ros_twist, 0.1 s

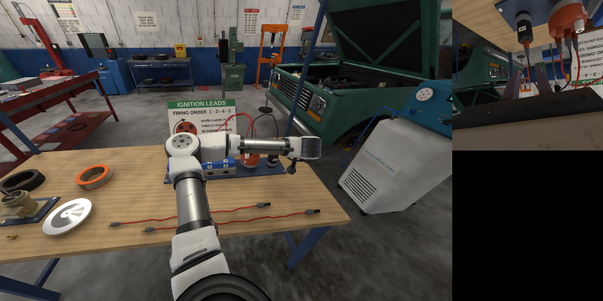R 785 -286 249, 80 -11 -60, 8 99 -7, 30. Base. Camera 256 -3 654, 79 -3 -62, -4 -100 0

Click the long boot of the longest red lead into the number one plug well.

twist: {linear: {x: -0.133, y: 0.006, z: 0.108}, angular: {x: -0.45, y: 0.69, z: 0.52}}
gripper: {position: 0.035}
cmd_vel: {linear: {x: 0.000, y: 0.000}, angular: {z: 0.00}}
